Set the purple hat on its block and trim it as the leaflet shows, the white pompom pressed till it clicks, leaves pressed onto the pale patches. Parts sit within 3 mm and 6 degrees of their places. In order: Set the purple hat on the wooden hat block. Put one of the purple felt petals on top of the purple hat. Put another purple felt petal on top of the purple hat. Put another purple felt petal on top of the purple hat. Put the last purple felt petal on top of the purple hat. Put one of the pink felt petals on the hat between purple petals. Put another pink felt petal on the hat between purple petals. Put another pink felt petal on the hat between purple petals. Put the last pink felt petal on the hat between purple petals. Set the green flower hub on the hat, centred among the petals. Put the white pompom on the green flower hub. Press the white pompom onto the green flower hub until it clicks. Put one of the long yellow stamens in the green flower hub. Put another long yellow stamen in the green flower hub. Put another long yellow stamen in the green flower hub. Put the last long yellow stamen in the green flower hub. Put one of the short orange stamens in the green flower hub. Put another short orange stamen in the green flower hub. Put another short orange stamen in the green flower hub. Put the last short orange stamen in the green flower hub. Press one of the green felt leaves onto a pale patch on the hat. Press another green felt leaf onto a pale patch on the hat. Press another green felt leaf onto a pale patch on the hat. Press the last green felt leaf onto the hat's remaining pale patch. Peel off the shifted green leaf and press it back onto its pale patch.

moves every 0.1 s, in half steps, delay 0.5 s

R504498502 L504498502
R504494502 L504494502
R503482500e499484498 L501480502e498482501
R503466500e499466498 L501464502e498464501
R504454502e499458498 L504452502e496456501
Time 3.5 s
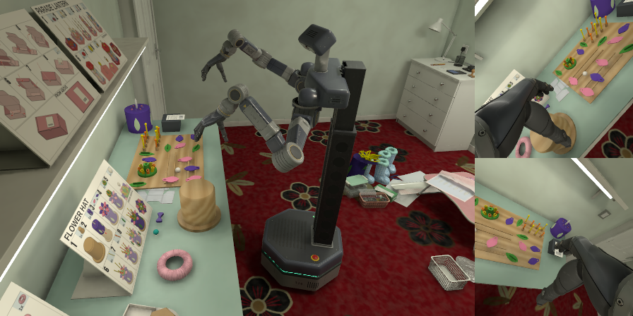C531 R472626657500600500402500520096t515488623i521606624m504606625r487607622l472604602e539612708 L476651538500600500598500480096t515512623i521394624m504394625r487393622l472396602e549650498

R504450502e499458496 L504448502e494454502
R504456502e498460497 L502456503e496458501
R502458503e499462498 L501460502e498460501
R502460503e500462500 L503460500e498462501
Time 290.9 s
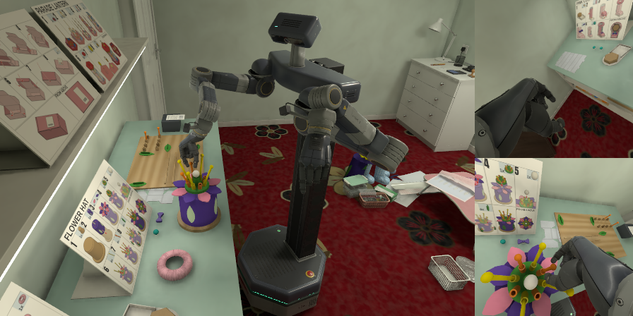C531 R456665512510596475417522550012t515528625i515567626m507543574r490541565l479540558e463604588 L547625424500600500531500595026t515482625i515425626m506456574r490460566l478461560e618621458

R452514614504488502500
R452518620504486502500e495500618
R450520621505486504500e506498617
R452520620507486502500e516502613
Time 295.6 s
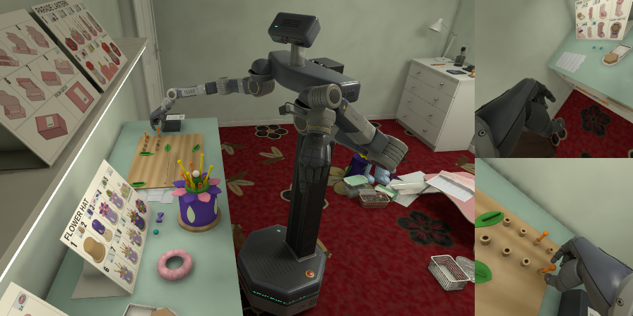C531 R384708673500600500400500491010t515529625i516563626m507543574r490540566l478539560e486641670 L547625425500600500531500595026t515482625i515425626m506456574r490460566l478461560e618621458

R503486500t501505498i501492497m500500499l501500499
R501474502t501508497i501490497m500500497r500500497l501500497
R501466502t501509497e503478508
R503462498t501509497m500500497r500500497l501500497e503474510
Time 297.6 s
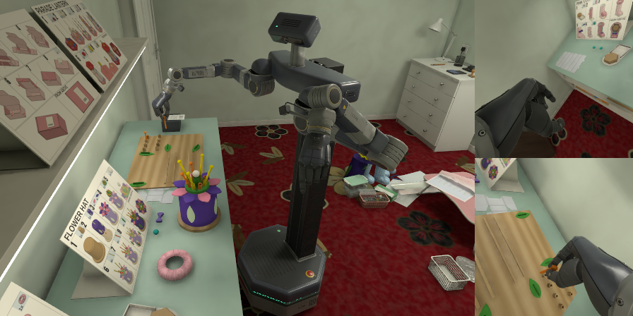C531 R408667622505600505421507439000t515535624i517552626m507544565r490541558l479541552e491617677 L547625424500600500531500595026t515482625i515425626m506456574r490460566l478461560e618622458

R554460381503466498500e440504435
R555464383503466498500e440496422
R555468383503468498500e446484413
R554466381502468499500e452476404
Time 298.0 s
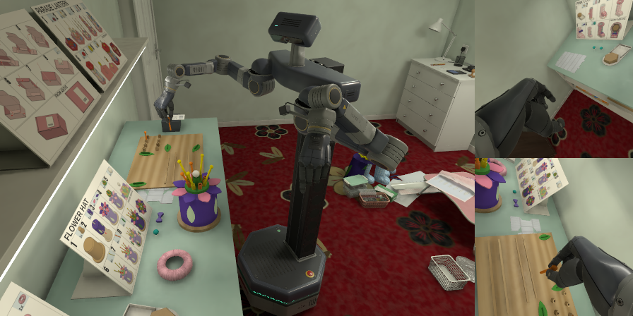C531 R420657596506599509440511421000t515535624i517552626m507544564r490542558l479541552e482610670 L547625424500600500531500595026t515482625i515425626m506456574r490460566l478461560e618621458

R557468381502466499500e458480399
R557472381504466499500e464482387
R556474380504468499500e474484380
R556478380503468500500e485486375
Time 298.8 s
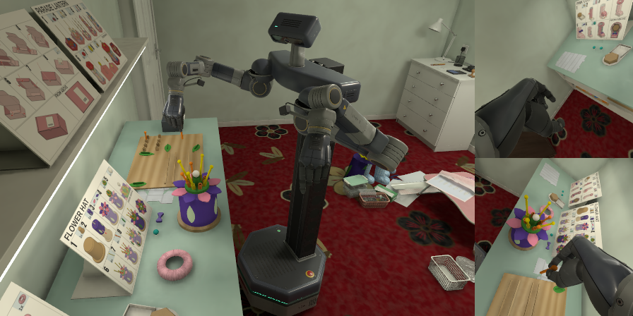C531 R446641538503598518491518402000t515535624i517552626m507544564r490542558l479541552e459601626 L547625424500600500531500595026t515482625i515425626m506456574r490460566l478461560e618622458

R555524385502468503500e549514367
R550546399502468503500
R531562438501472502500
R511568477501478502500
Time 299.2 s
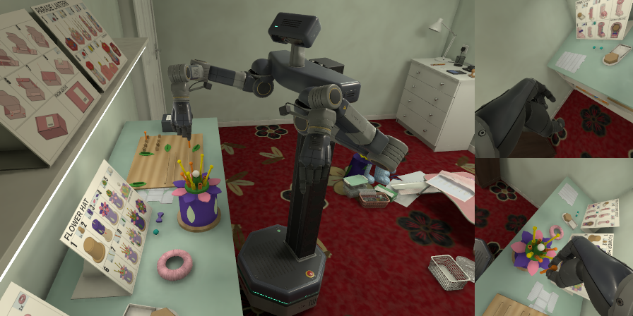C531 R456638514498598521513521403000t515535624i517552626m507544564r490542558l479541552e460600603 L547625424500600500531500595026t515482625i515425626m506456574r490460566l478461560e618621458

R500544500
R499514506498498501500
hold
R502498503
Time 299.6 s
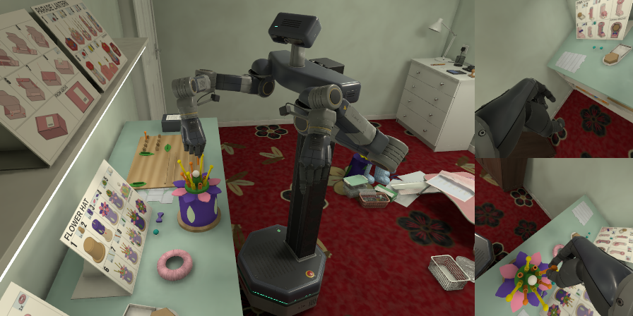C531 R468643488492597523537524410000t515535624i517552626m507544564r490542558l479541552e470603574 L548625424500600500531500595026t515482625i515425626m506456574r490460566l478461560e618621458

R502500503
R504512505504500502500
R503526508508500504500
R503530510
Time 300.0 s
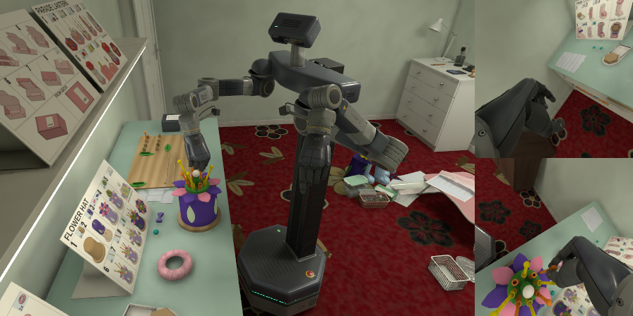C531 R469653485489597523545525414000t515535624i517552626m507544564r490542558l479541552e472609570 L547625424500600500531500595026t515482625i515425626m506456574r490460566l478461560e618621458

R498528511
R498524511501500502500
R499520508
R499518508
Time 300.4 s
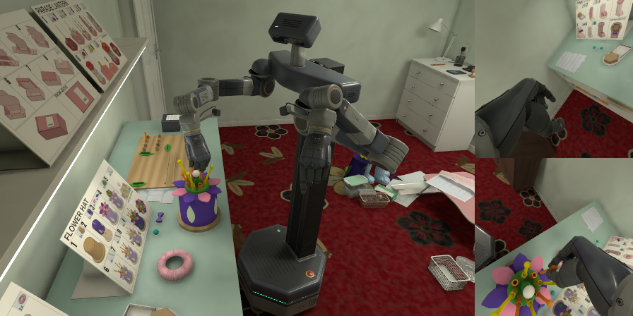C531 R470655485488596525545527415000t515535624i517552626m507544564r490542558l479541552e472610569 L548625424500600500531500595026t515482625i515425626m506456574r490460566l478461560e618621458

R499518508
R499516508
R499514508
R500510507
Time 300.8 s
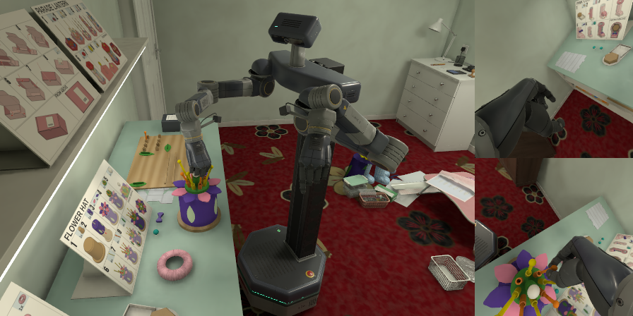C531 R469661487487595527545530416000t515535624i517552626m507544564r490542558l479541552e471613570 L547625424500600500531500595026t515482625i515425626m506456574r490460566l478461560e618621458

hold
hold
hold
hold
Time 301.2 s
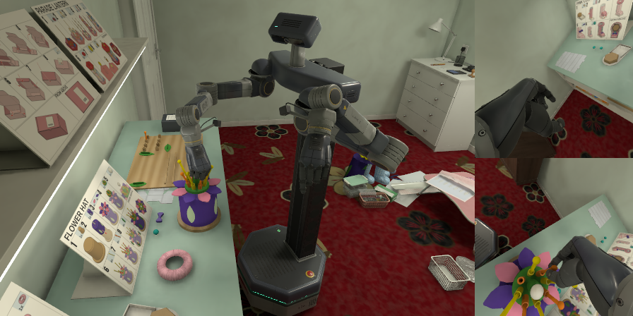C531 R468665488487595527545530416000t515535624i517552626m507544564r490542558l479541552e470615571 L548625424500600500531500595026t515482625i515425626m506456574r490460566l478461560e618621458

hold
R502496506
hold
R501498504
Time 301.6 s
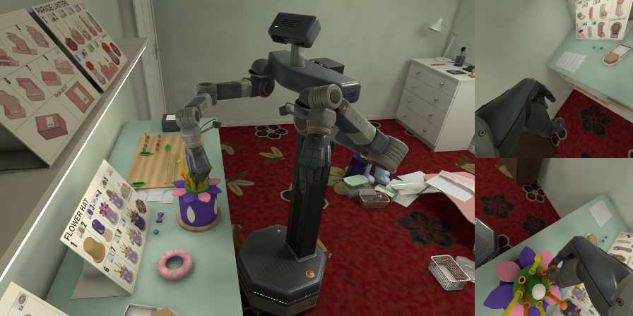C531 R468667489487595527544530416000t515535624i517552626m507544564r490542558l479541552e469616572 L547625424500600500531500595026t515482625i515425626m506456574r490460566l478461560e618621458

hold
hold
hold
hold
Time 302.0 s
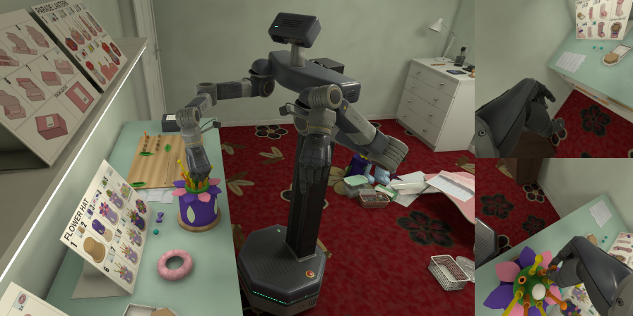C531 R468666489487595527544530416000t515535624i517552626m507544564r490542558l479541552e469615572 L547625424500600500531500595026t515482625i515425626m506456574r490460566l478461560e618621458

hold
hold
hold
hold
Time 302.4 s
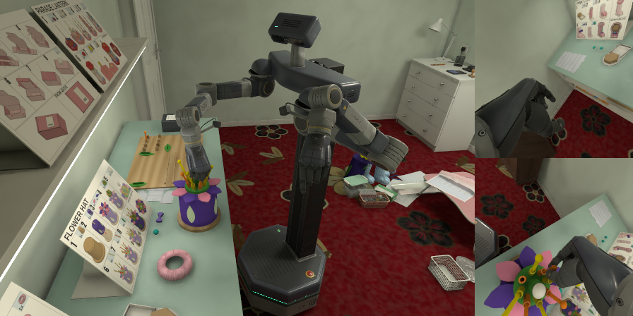C531 R468666489487595527545530416000t515535624i517552626m507544564r490542558l479541552e469615572 L547625424500600500531500595026t515482625i515425626m506456574r490460566l478461560e618621458

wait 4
Rt501506499i501496499
Rt500501500i500499500
Rt500499500i500501500
Rt500498499i499503500
Rt500497499i499504500
Rt500495500i498511500m500500502r500500501l500500501
Rt500491500i497522500m500499505r500499504l500498503
Rt500493500i498516499m500500506l500499505
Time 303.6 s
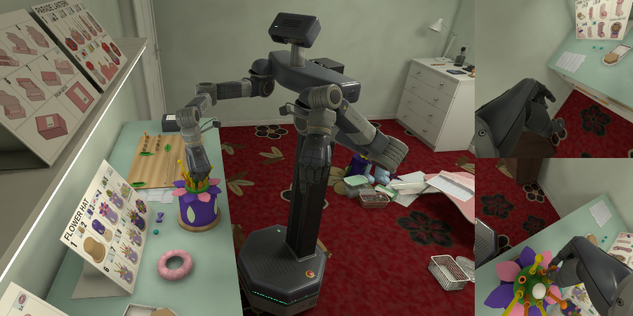C531 R468666489487595527545530416000t515534625i517552626m507544564r490542558l479541552e469615572 L547625424500600500531500595026t515482625i515425626m506456574r490460566l478461560e618621458

Rt500499500i499506499
Rt500503500m499501503r500500502l500500503
R504492502i500496500r500500502
R506478498i500498500m500500502r500500502l500500502
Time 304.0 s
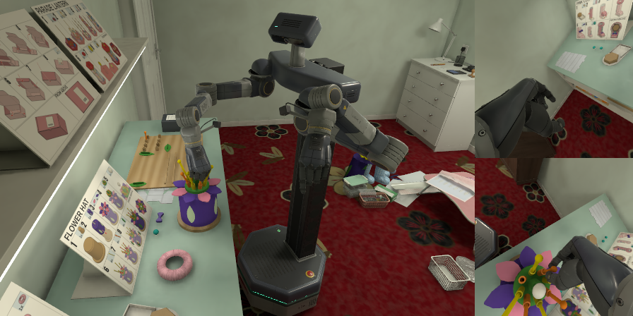C531 R468666489487595527545530416006t515529624i516557626m507544565r490542558l479541553e469615572 L547625424500600500531500595026t515482625i515425626m506456574r490460566l478461560e618621458

R505464494m500500502r500500502
R507460492i500499500r500500502
R502456503499504498500t500499500i501500500m500500502l501500501
R489450525499514498500r500499501
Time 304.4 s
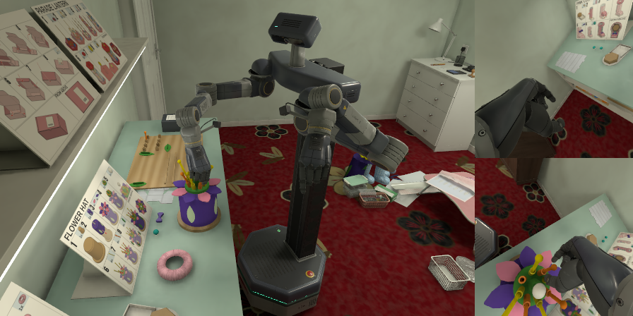C531 R468666489487595527545530416015t515526624i515568625m507544571r490541562l478539557e469615572 L547625424500600500531500595026t515482625i515425626m506456574r490460566l478461560e618621458

R469444555497524500500e469470555
R450440584494532499500i499500500e456468592
R440446604494538499500i499500500e456476612
R437464613496540498500e464484620
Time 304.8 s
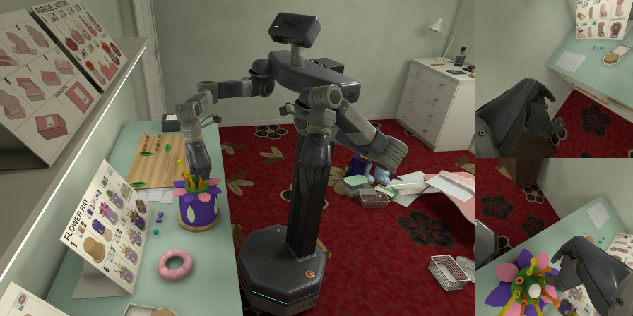C531 R469660487487595527545530416013t515528624i515567625m506544573r490541565l478539559e471612570 L548625424500600500531500595026t515482625i515425626m506456574r490460566l478461560e618621458

R435484617496540498500e474492623
R434498616494540499500e484502623
R434510616496540501500e495508618
R435520617496540501500e505510615
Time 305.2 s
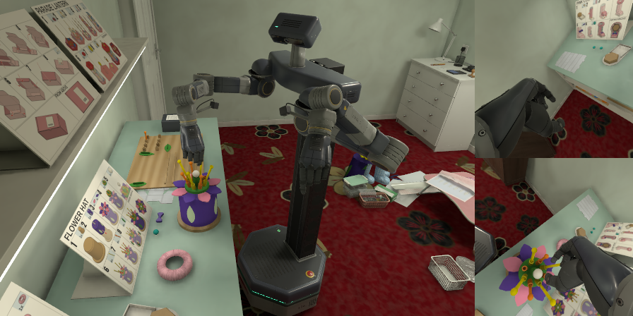C531 R461646501493596526526527407014t515527624i515567626m506544574r490540566l479539560e462605590 L547625424500600500531500595026t515482625i515425626m506456574r490460566l478461560e618621458

R435524617496540501500e513516609
R436530616496540501500e521522603
R438534615496540501500e527524594
R437538613497540502500e532520584
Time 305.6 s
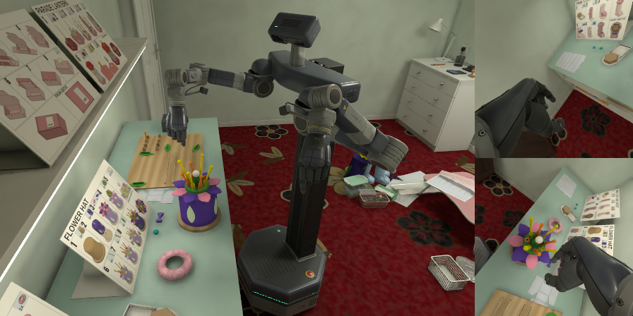C531 R446644526501598522496522403014t515527624i515567626m506544574r490540566l479539560e458605618 L547625424500600500531500595026t515482625i515425626m506456574r490460566l478461560e618622458

R438542612497540502500e535524578
R438542612495540504500e538528572
R438544612495540504500e537526560
R440548611498540504500e534528550
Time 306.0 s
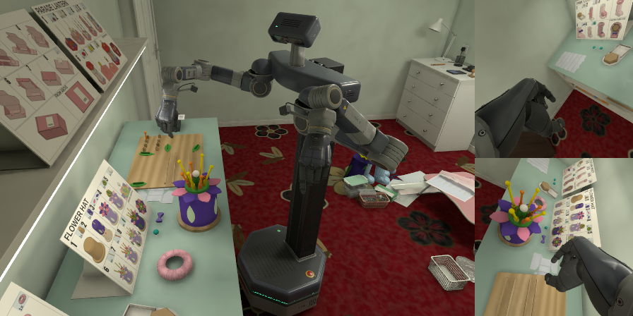C531 R431650552507598517466518408014t515527624i515567626m506544574r490540566l479539560e462609642 L547625424500600500531500595026t515482625i515425626m506456574r490460566l478461560e618622458

R439548609498540504500e535522544
R441548608496540505500e530522538
R441548608498540507500e526528528 Le499502498
R441548608499540506500e519524519
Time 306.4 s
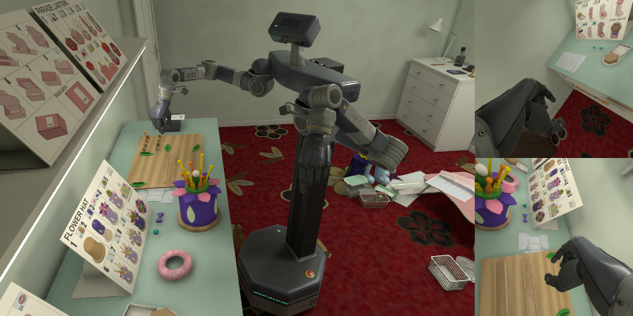C531 R417660576509599511438514423014t515527624i515567626m506544574r490540566l479539560e471615658 L547625424500600500531500595026t515482625i515425626m506456574r490460566l478461560e618622458

R441550608499540506500e514526512
R441548608498540507500e510528507
R441548608499540506500e502524499
R441548608500540507500e494522492
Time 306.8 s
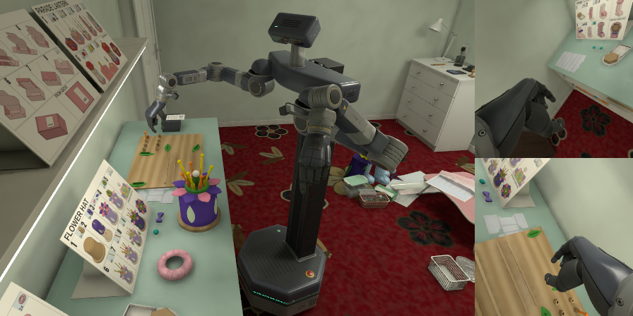C531 R403671600509599505417510445014t515527624i515567626m506544574r490540566l479539560e478621667 L547625424500600500531500595026t515482625i515425626m506456574r490460566l478461560e618622458

R441546608500540507500e488524484
R439540609500540507500e478522474
R443536601502538506500e471518464
R452526583502532506500e468516459
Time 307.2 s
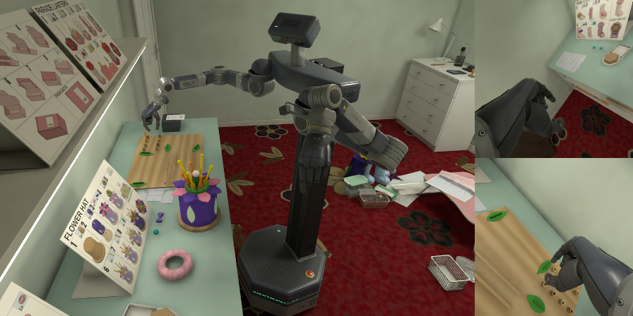C531 R391681621507600502405507470014t515527624i515567626m506544574r490540566l479539560e480625668 L547625424500600500531500595026t515482625i515425626m506456574r490460566l478461560e618622458

R465514558502522506500e471512464
R483504527502510503500e483504477
Re494498492
hold
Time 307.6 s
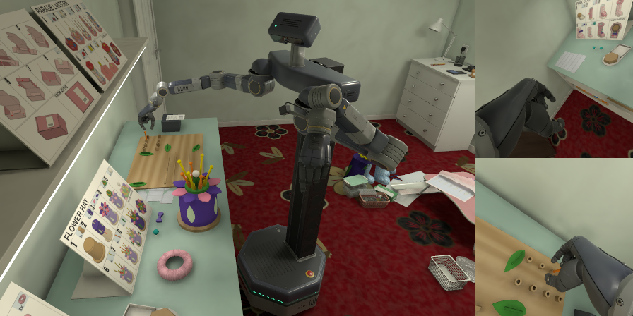C531 R375692649503600500400503504014t515527624i515567626m506544574r490540566l479539560e475631663 L547625425500600500531500595026t515482625i515425626m506456574r490460566l478461560e618622458

hold
hold
hold
R502498496
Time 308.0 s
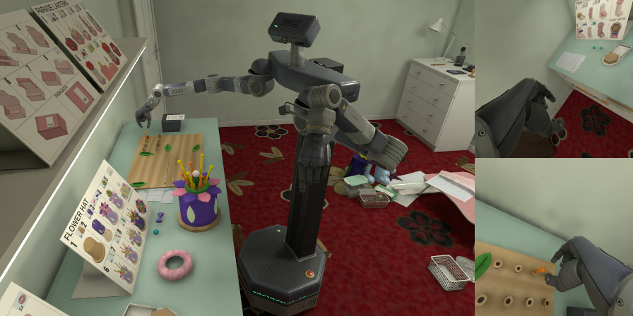C531 R369696660501600500402501518014t515527624i515567626m506544574r490540566l479539560e472633658 L547625425500600500531500595026t515482625i515425626m506456574r490460566l478461560e618622458

R502498496
hold
hold
R502518499
R502536499
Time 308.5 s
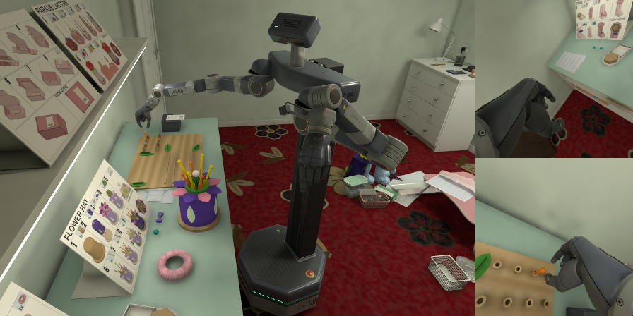C531 R369695660500600501402500518014t515527624i515567626m506544574r490540566l479539560e472632658 L547625424500600500531500595026t515482625i515425626m506456574r490460566l478461560e618622458

R502540499
R500534500
R503532500
R503528500t500504500i500495500
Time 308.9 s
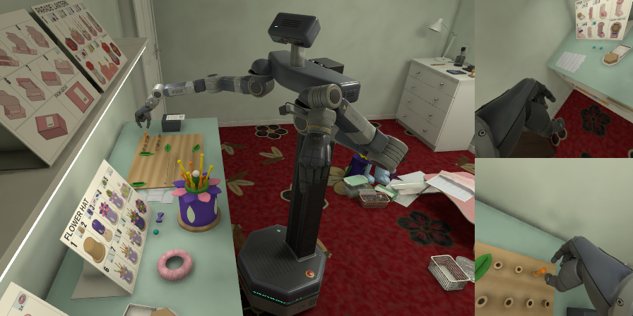C531 R369696659500600501402500518014t515527624i515567626m506544574r490540566l479539560e472632658 L547625424500600500531500595026t515482625i515425626m506456574r490460566l478461560e618622458

R503516500t500505500i500494500
Rt500505500i500494500
Rt500504500i501494500
Rt500504500i501494500
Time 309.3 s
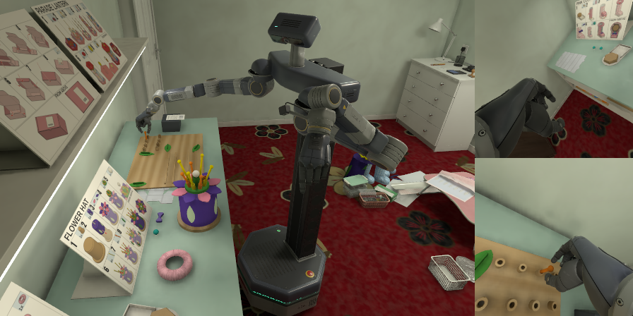C531 R368706659501600500402501517014t515527624i515567626m506544574r490540566l479539560e471638655 L547625424500600500531500595026t515482625i515425626m506456574r490460566l478461560e618622458

Rt500504500i501494500
Rt500504500i501494500
Rt500505500i501494499
Rt500502499i500496498
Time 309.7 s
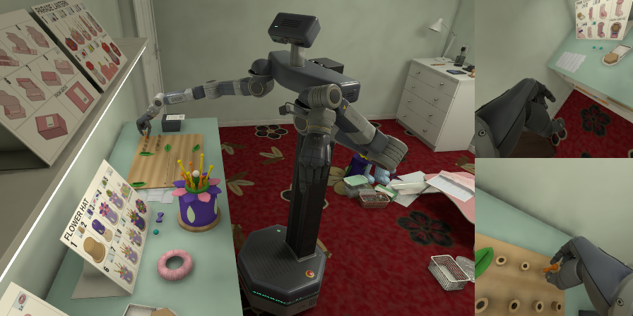C531 R369708659501600501402500517005t515532624i515560626m506544574r490540566l479539560e471639654 L547625424500600500531500595026t515482625i515425626m506456574r490460566l478461560e618622458

Rt501506498i501493497m500500498r500501499l500500498
R503496500t501508497i501493497m500500497r500500497
R503484500i501493498m500500497l500500497
R501472502m500500497r500500497
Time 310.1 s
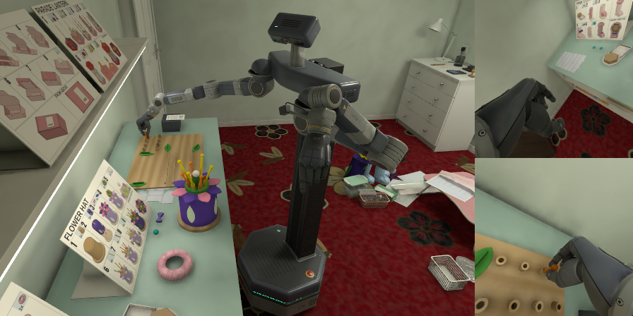C531 R368708659500600501402500518000t515535625i516555626m506544574r490540566l479539560e471639654 L547625424500600500531500595026t515482625i515425626m506456574r490460566l478461560e618622458

R503468500m500500497r500500497l501500498
R505468496i501492497m500500497r500500497l501501498
R518470474501494502500e517482530
R536470444501486502500m500500497r500501498l500500498e534478547
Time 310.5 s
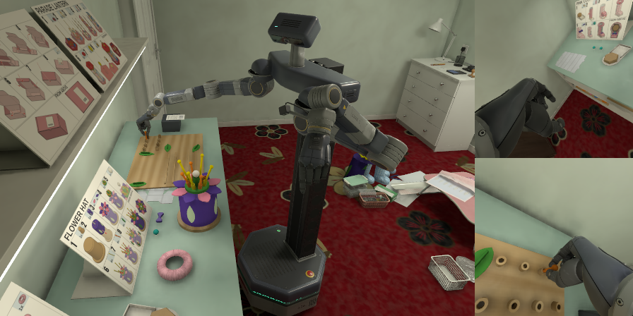C531 R369707659501600501402500518000t515536624i516554625m506544572r490540564l479539558e471639654 L547625424500600500531500595026t515482625i515425626m506456574r490460566l478461560e618622458

R554464421501480504500e539476553
R562454405502474506500i501493498m500500497r499501498l500500498e537472547
R566450397502472506500e532472536
R565448395502472506500e525470527
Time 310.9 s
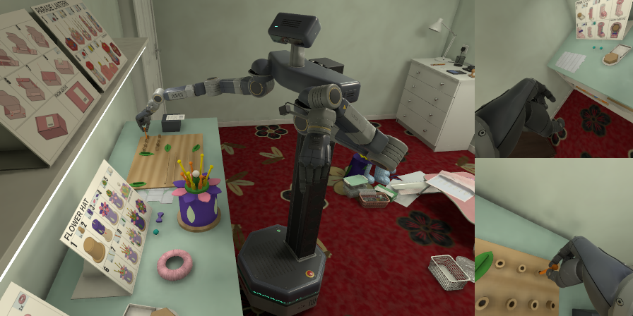C531 R369700658500600501401500517000t515537624i516553625m506544568r490540560l479540555e471636656 L547625424500600500531500595026t515482625i515425626m506456574r490460566l478461560e618622458

R563448397502474506500r500501499l500501499
R563450397502474506500
R563450397502472506500e504478505
R565452395501472504500e492474496
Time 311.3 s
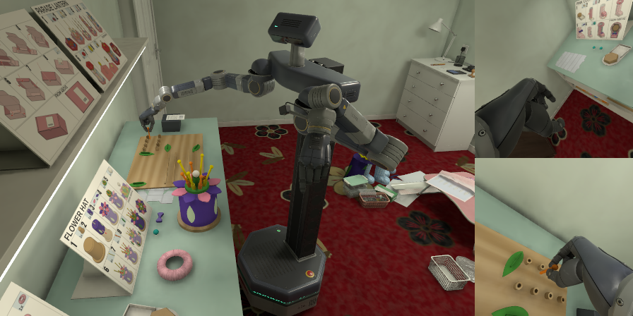C531 R380692639496600502400496500000t515537624i516553626m506544565r490541558l479540553e480630668 L547625425500600500531500595026t515482625i515425626m506456574r490460566l478461560e618622458

R565454395501472504500e487474492
R565454395500472507500e483480487
R565454395499474508500e480484483
R565458395499474506500e473486477
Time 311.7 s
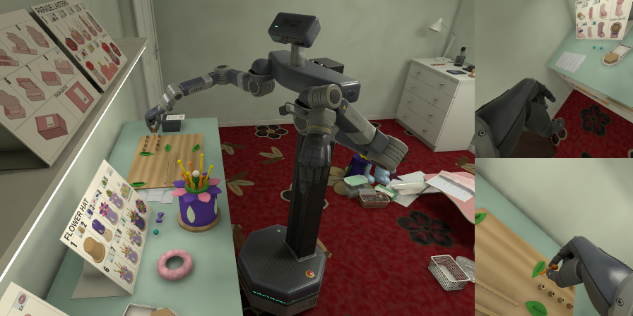C531 R394681616490599503403490480000t515537624i516553626m507544565r490542557l478541552e484625672 L547625424500600500531500595026t515482625i515425626m506456574r490460566l478461560e618622458

R564458398499472506500e467480465
R563458397499472506500e463480460
R565458395498474507500e460484452
R566460397498474507500e461478450
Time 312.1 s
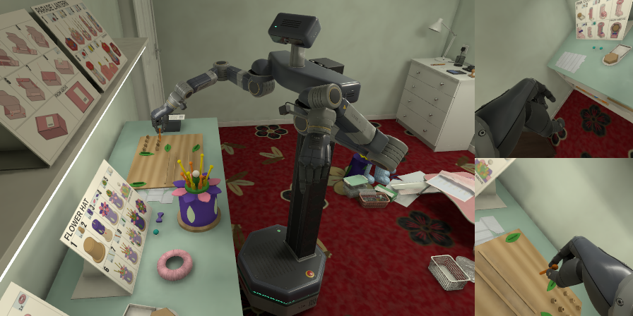C531 R410669590483599501411485457000t515537624i516553626m507544565r490542557l478541552e481619670 L547625424500600500531500595026t515482625i515425626m506456574r490460566l478461560e618621458

R564460398498472507500e460482442
R564458398498472507500e461480437
R564460398496474505500e462480428
R564460398496474505500e465484422
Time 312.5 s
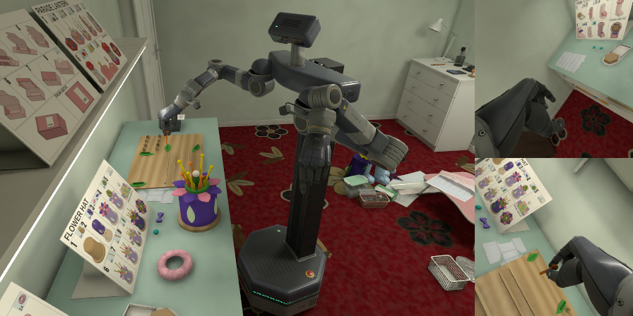C531 R424660566478598496423480440000t515537624i516553626m507544565r490542557l478541552e473614661 L547625424500600500531500595026t515482625i515425626m506456574r490460566l478461560e618622458

R567462399495474506500e471480420
R568464400495474506500
R572468402496482505500
R577478406497490502500t500505499i501494498r500501500e487480391
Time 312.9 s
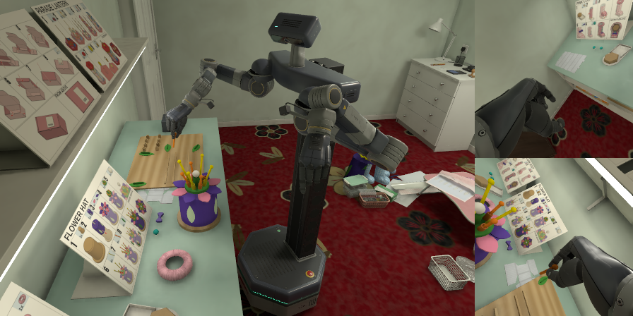C531 R437652545475596491436476427000t515537624i516553626m507544565r490542557l478541552e466611651 L547625424500600500531500595026t515482625i515425626m506456574r490460566l478461560e618622458

R589504422498496501500t500503499i501496498m500500501r500500501l500500501e493488396
R594532449m500500502r500500502e500500406
R579550479l501499502
R554552505i500496499m500500502r500500502
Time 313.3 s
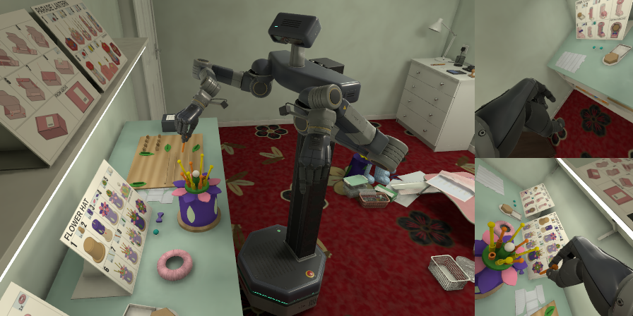C531 R452644522473595483452472417000t515537624i516553626m507544565r490542557l478541552e460606632 L547625424500600500531500595026t515482625i515425626m506456574r490460566l478461560e618622458

R528532511
Rt501505499i501495499
hold
hold
